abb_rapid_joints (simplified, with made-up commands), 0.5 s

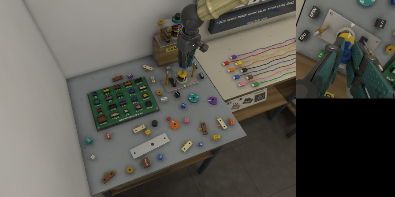R joints 134 33 19 102 -52 -49 42, 747 -325 959, -1 0 -100, 20 98 -1, 15. Torso joints 657. Base. Camera 396 246 1679, 39 -38 -84, -71 -70 -2
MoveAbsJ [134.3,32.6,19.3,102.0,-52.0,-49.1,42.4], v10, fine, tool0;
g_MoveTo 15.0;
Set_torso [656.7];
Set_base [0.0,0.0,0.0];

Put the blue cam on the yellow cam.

MoveAbsJ [133.6,32.4,19.0,101.9,-52.3,-48.2,42.5], v20, fine, tool0;
g_MoveTo 9.1;
